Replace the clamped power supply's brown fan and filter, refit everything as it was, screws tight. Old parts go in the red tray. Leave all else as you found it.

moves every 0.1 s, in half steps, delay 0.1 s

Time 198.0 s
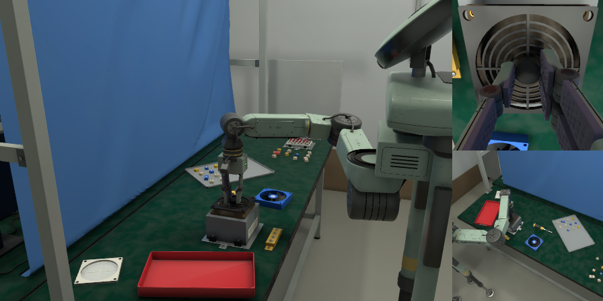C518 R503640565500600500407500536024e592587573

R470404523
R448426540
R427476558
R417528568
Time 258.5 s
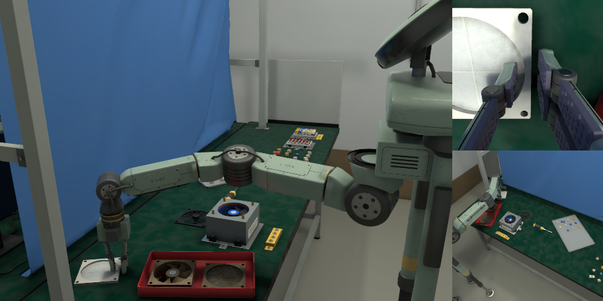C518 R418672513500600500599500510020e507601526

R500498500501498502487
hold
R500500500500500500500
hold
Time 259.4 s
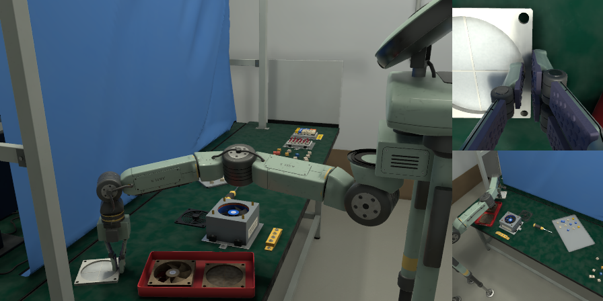C518 R419671513500600500599500511007e508601527

R520456510
R549440526500506500500
R576432538498510501500
R594436547498514501500
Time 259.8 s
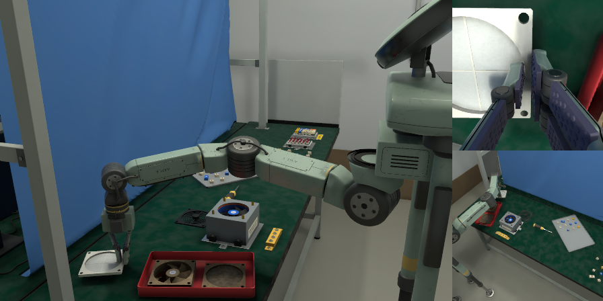C518 R426661517499600501600500507007e517591538

R601444549499514498500
R606452551499514498500
R608456553499514498500
R613460555499516498500e606474564
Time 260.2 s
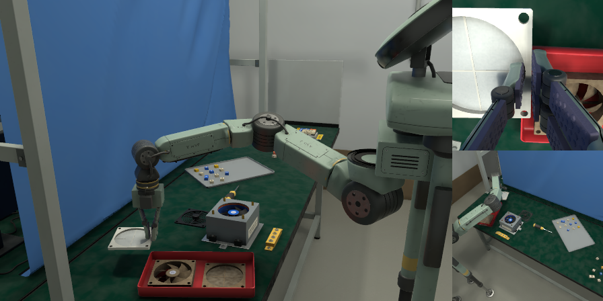C518 R448650528499600501600501497007e538579555

R610466552497516497500e607498561
R611470554497516497500e610498552
R613474555499516498500e611512547
R613476555499516498500e614514540
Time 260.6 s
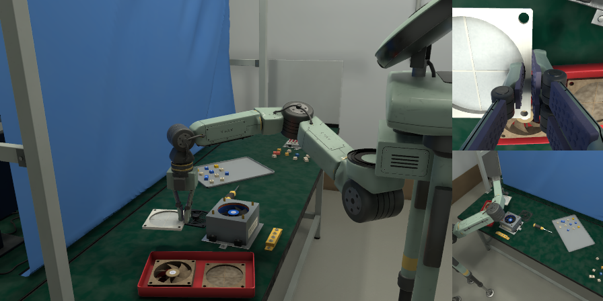C518 R472642539499600500599501485007e562579567

R611482556499516498500e616504527
R613488555499516498500
R616494556499516498500
R611506556499514498500
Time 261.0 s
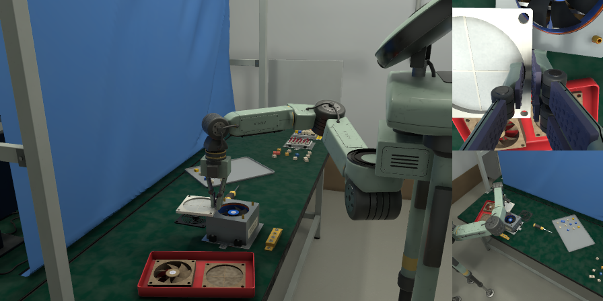C518 R496639551499600500596501474007e588579570

R601518551499514498500
R573528537499510498500
R542532520499506498500
R518524509
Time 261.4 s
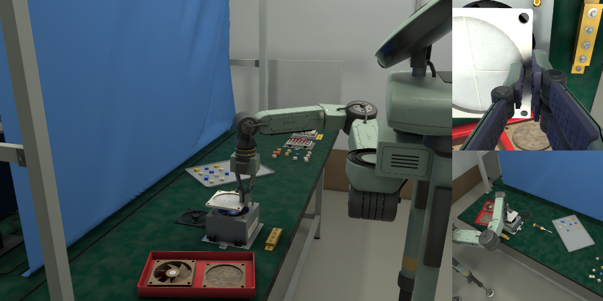C518 R515643560499600500594501466007e606582569

hold
R500500500
hold
hold
R500504500
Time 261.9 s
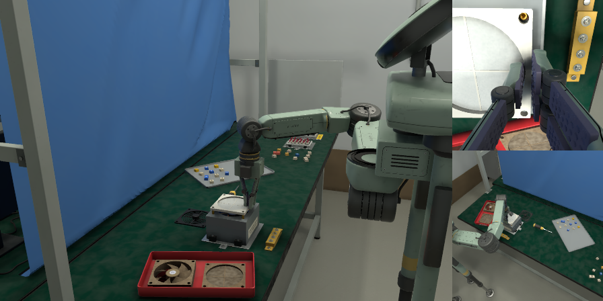C518 R516645561500600500594500465007e606582569

R500508500
R500510500
R500510500
R500510500
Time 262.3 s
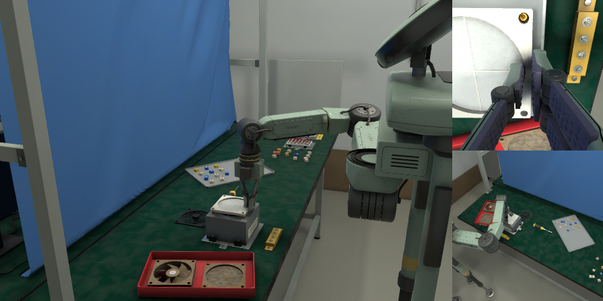C518 R516647561500600500594500465007e606583570

R500510500
R500508500
R500508500
hold
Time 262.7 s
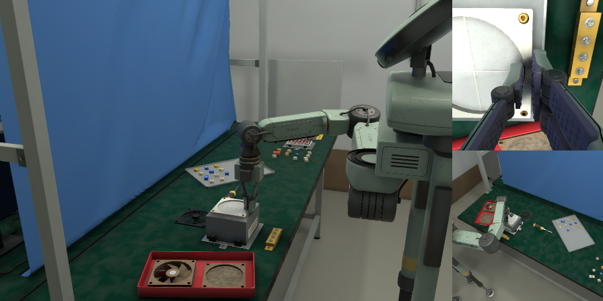C518 R516649561500600500594500465007e606584570

R500502500
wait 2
R500500500500500500508
hold
R500498500
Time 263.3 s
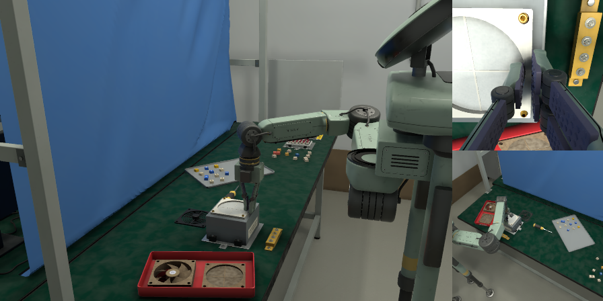C518 R516649561500600500594500465010e606584570

hold
hold
hold
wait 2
R495478504500496500522
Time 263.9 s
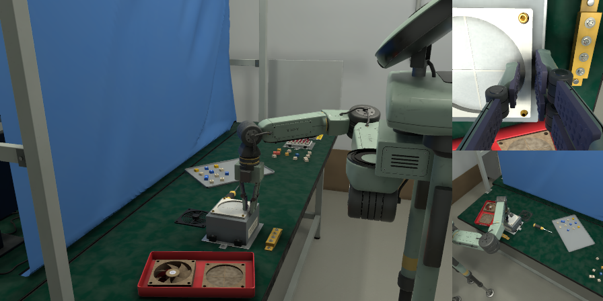C518 R516649561500600500594500465015e606583570

R486454509500488500500
R458448527500464500500
R429458547500438500500
R413478556499422498500
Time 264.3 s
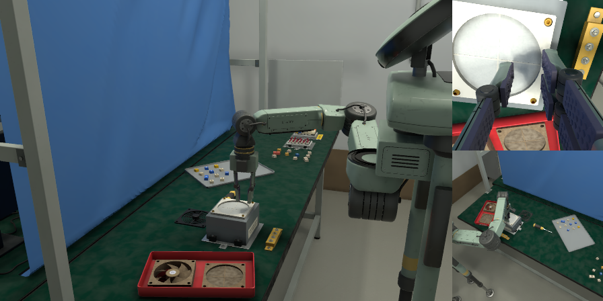C518 R508639567500600500599500490036e598582571

R408492560500418500500
R409506562501416502500
R407516563503414501500
R408528560503418501500
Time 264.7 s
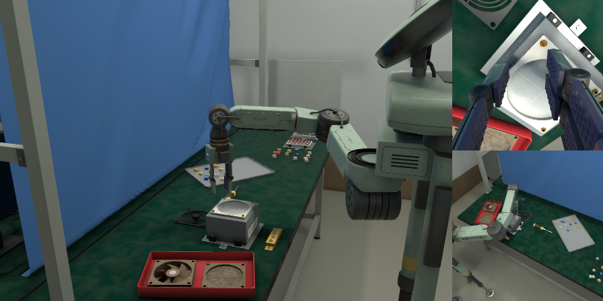C518 R488639579500600499587500549037e578588572

R407538563503416501500
R414550558503422501500
R424558551503430501500
R447556537503452501500
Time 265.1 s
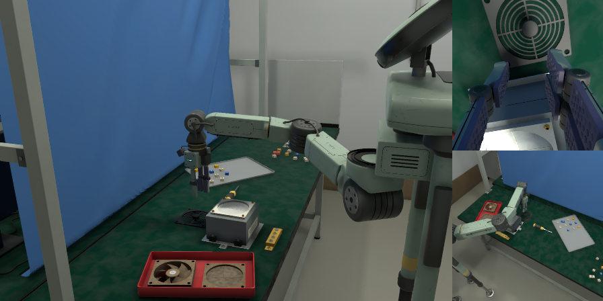C518 R470649591501600499546501589037e556595569

R472550522503474501500
R489528510
R497510503503498501500
hold
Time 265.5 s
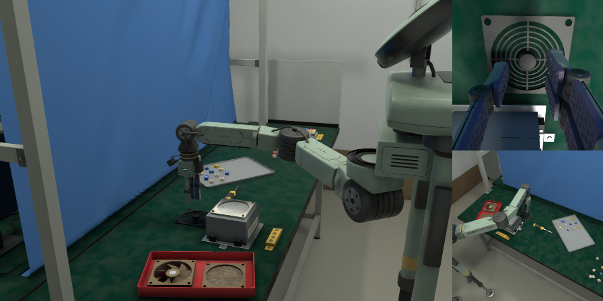C518 R466656594501600500535500594037e552599567

hold
R513522496
R523544492
R519556494
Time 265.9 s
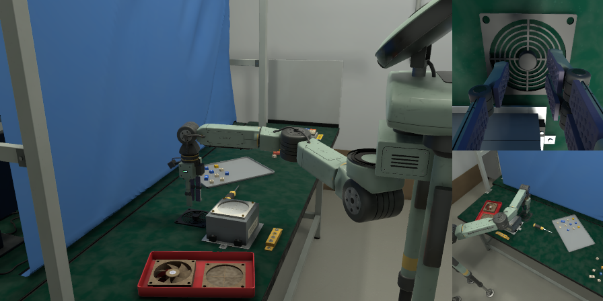C518 R468660593501600500535500594037e555601569

R507552496
R502544499
R500534500
R498518501
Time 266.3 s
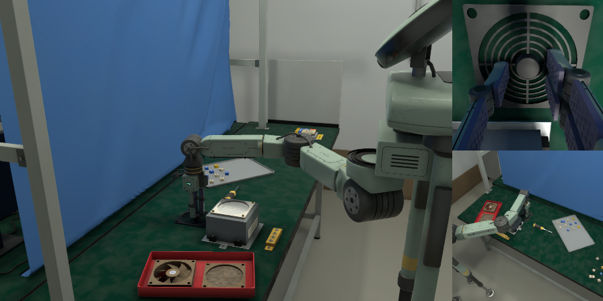C518 R469670593501600500535500594037e556606570

R500506500501500502500
hold
hold
R499500498500500500484
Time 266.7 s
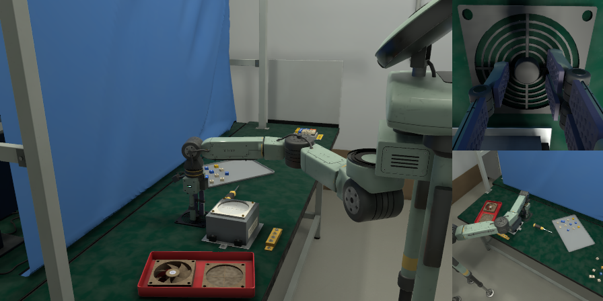C518 R469671593500600500535500594037e557606570

hold
hold
hold
hold
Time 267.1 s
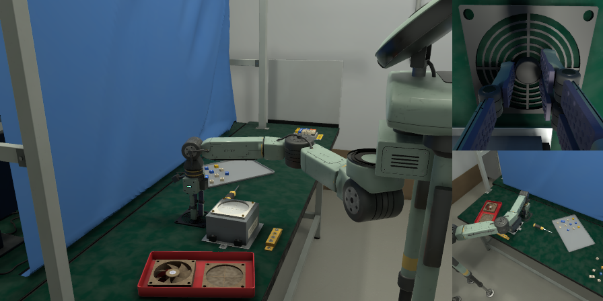C518 R469671593500600500535500594024e557606570

hold
R500500500500500500497
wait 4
R500476500
R500448500
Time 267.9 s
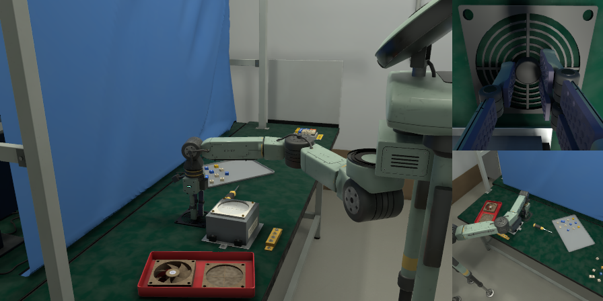C518 R469669593500600500535500594024e557605570

R505416496
R512398492
R525388481e524450503
R540394468
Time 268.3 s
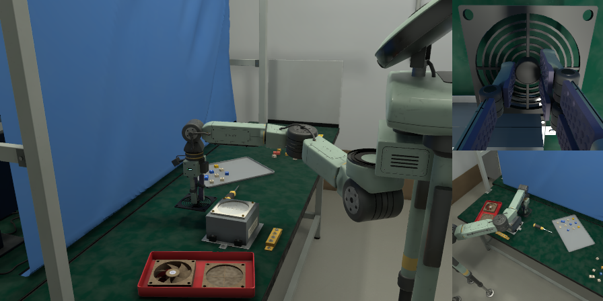C518 R472649591499600501535500594024e560595570

R555406456
R568416446
R576428437
R581444433
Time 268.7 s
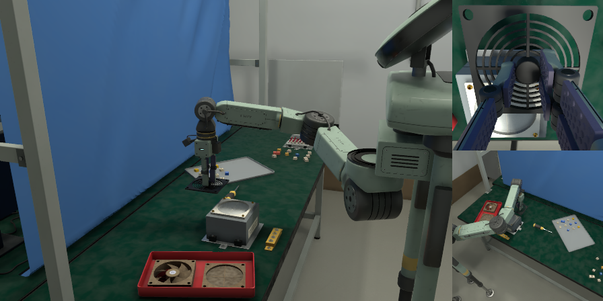C518 R486630579499600501535499594024e575586571

R585474432
R580506436
R556552454
R532588475497502497500
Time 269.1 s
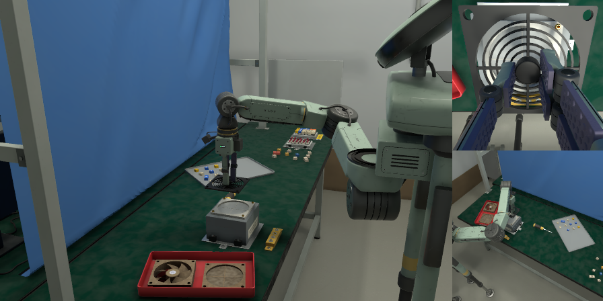C518 R502631567499600502535499594024e591585572

R513586489
R505560496497500499500
R499530498
hold
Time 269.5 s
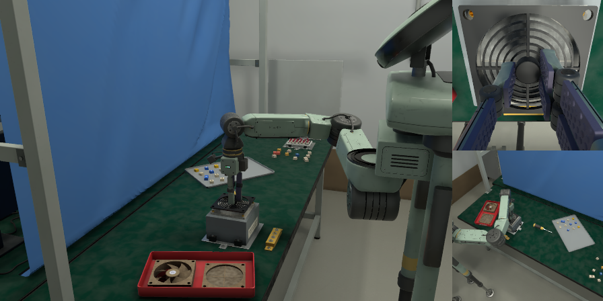C518 R503644565500600500536500593024e593591574

hold
hold
hold
R501504502
R503508501
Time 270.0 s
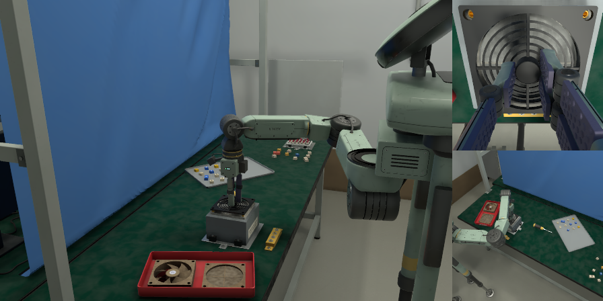C518 R503645565500600500536500593024e593591574

R502510499
R500508500
R500506500
hold
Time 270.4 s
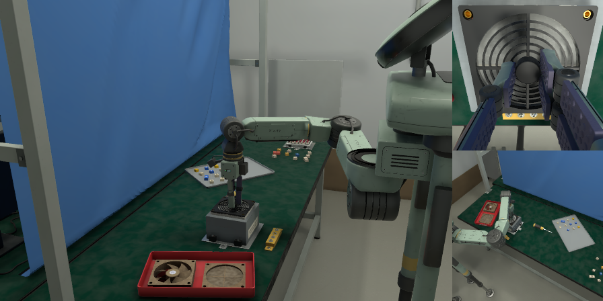C518 R503646565500600500536500593024e593592574

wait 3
R500502500
hold
hold
R500502500500500500508
R500500500
hold
hold
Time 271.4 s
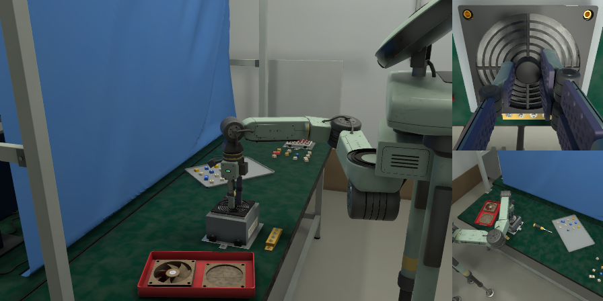C518 R503647565500600500536500593030e593592574

hold
hold
hold
R502476499
R506450500500494500500
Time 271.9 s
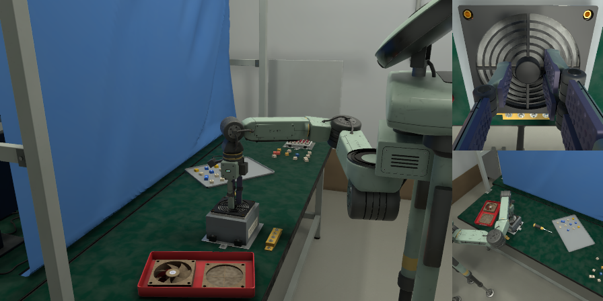C518 R503645565500600500536500593032e593591574

R519424500501476502500e513478494
R535416497500456500500
R551432496500436500500e546466487
R560462497500426500500e558474485
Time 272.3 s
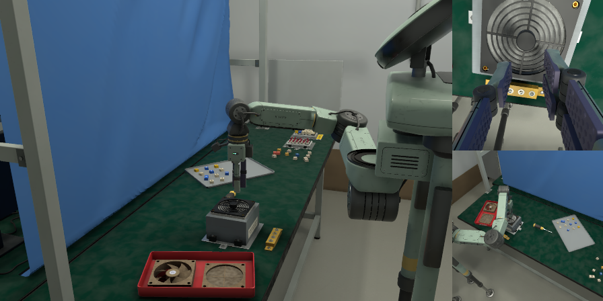C518 R510629565499600500506500600032e599585572

R565490497499420498500e561490486
R565510497499420498500e563500485
R566528497499418498500e565516487
R566546495499418498500e568518484
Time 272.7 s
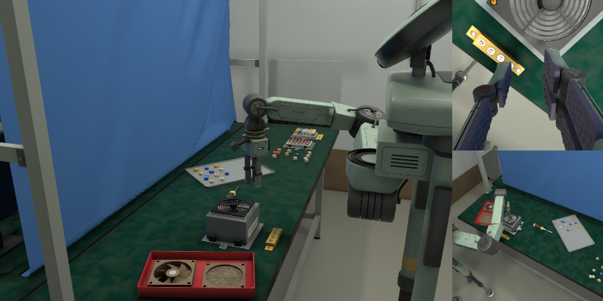C518 R524630564500600500449499586032e613586569

R562566496499420498500e566532484
R558582497500424500500e561554486
R549594496498438501500
R537598498497454499500
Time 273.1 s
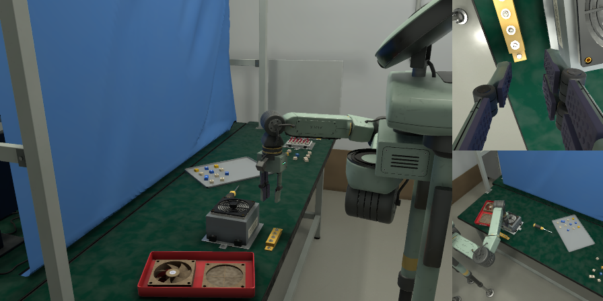C518 R537647564499600500412500547032e627596565

R521580499499472498500
R508554499502488499500
R502526499
R500508500500500500500
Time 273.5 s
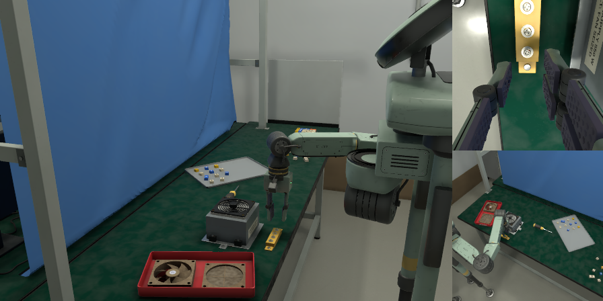C518 R540660563500600500406500535032e630603565

R500500500
hold
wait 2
R500508500500500500480
R500516500
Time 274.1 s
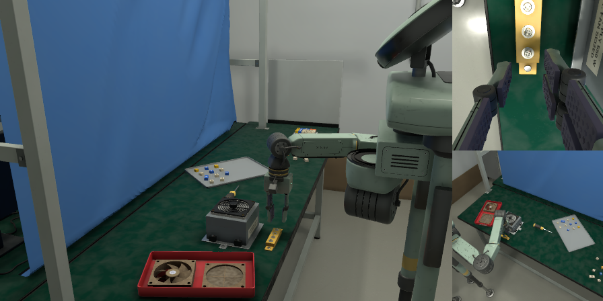C518 R540660563500600500406500535032e630604565

R500520500
R500520500
R500520500
R502520499
